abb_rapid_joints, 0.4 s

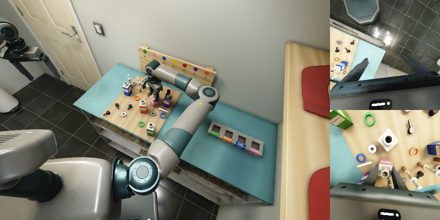R joints 90 49 -91 98 -90 89 -72, 626 -305 92, 0 0 -100, 86 52 0, 45. L joints 118 42 -102 87 -70 98 -136, 640 289 307, 0 0 -100, 0 100 0, 128. Torso joints 704. Base. Camera -26 -279 894, 56 -9 -82, -11 -99 4
T_ROB_R: MoveAbsJ [90.1,48.7,-91.0,98.2,-90.2,88.9,-71.7], vmax, fine, tool0;
T_ROB_R: g_MoveTo 45.2;
T_ROB_L: MoveAbsJ [117.6,41.6,-102.0,86.8,-70.0,97.7,-135.6], vmax, fine, tool0;
T_ROB_L: g_MoveTo 128.0;
Set_torso [704.2];
Set_base [0.0,0.0,0.0];

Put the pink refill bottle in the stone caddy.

T_ROB_R: MoveAbsJ [91.8,48.7,-90.2,98.1,-88.7,90.8,-71.7], vmax, fine, tool0;
T_ROB_R: g_MoveTo 39.3;
T_ROB_L: MoveAbsJ [117.6,41.6,-102.0,86.9,-70.0,97.6,-135.5], vmax, fine, tool0;
Set_base [0.0,-0.1,0.0];
